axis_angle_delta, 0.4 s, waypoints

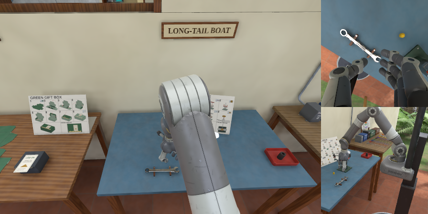R 547 80 130, 2 -3 -100, 62 -79 4, 33, tips 0 -31 176, 30 26 178, 0 25 178, -30 25 178. Base. Camera 26 154 928, 78 -2 -63, -3 -100 0

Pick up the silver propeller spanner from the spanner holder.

position: -1.4 3.1 -3.2; rotation: 0.02 0.03 1.00 32.8; gripper: 2.5; thumb: 0.0 0.7 -0.2; index: 0.0 -0.4 -0.1; middle: 0.0 -0.3 -0.1; ring: 0.0 -0.3 -0.1
base: 0.0 0.0 0.0
